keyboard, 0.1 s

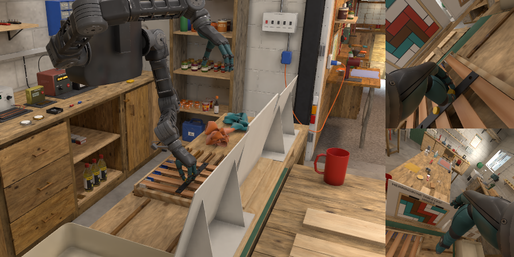R 91 276 1364, 0 100 0, 77 0 -63, 96, tips 15 -12 123, 21 106 124, 4 106 125, -13 107 122. L -13 782 1461, 8 99 6, -82 3 58, 9, tips 14 -33 124, 24 -57 125, 6 -59 125, -11 -43 56. Base. Camera 866, 1 35 93, 100 -2 0

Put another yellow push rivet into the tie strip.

L> r2 z3 thumb -1 4 1 index 0 -3 1 middle 0 -3 1
